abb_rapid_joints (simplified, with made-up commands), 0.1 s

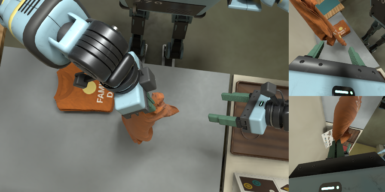R joints 149 20 -90 77 -55 82 136, 459 -10 1401, 27 42 -87, -89 -23 -39, 3. L joints 132 60 -96 102 -33 70 -94, 429 176 1263, -5 -79 -61, -72 45 -52, 79. Torso joints 484. Base. Camera 509 -16 2002, -11 -1 -99, -12 99 0
T_ROB_R: MoveAbsJ [149.3,20.4,-90.2,77.5,-54.9,82.1,135.6], v10, fine, tool0;
T_ROB_R: g_MoveTo 2.8;
T_ROB_L: MoveAbsJ [131.6,59.8,-95.6,102.0,-32.8,69.7,-94.1], v10, fine, tool0;
T_ROB_L: g_MoveTo 79.2;
Set_torso [484.2];
Set_base [0.0,0.0,0.0];

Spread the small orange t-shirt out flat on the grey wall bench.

T_ROB_R: MoveAbsJ [149.3,20.4,-90.3,77.5,-54.9,82.1,135.6], v20, fine, tool0;
T_ROB_R: g_MoveTo 0.7;
T_ROB_L: MoveAbsJ [129.0,63.0,-95.5,105.9,-31.1,62.8,-91.6], v200, fine, tool0;
Set_base [0.1,0.0,0.0];
